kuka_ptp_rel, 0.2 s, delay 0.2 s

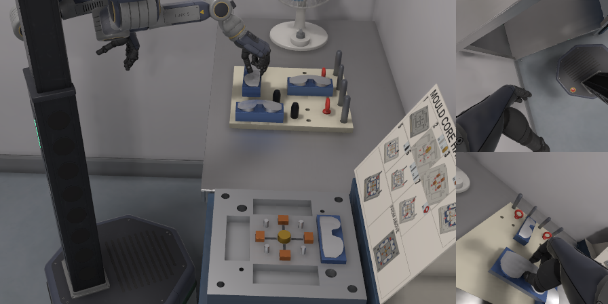R joints -87 57 91 93 -73 -57 26, 480 -43 107, 0 0 -100, 89 -46 0, 7, tips 15 32 124, 15 63 125, 6 44 65, -10 41 58, -21 41 52. L joints -11 -41 13 135 -1 -100 -1, 117 259 63, -67 14 -73, -75 -9 66, 96, tips 15 12 123, 21 -106 124, 4 -106 125, -13 -107 122, -28 -104 102. Torso joints 689. Base. Camera -244 -1524 1087, 31 72 -62, 92 -39 1

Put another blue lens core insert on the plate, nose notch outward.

R: PTP_REL {A1 3.89, A2 0.78, A3 0.09, A4 3.10, A5 -0.93, A6 -1.23, A7 -0.31}
R: GRIP(0.0)
L: PTP_REL {A1 0.02, A2 -0.11, A3 0.00, A4 -0.01, A5 0.03, A6 0.14, A7 0.00}
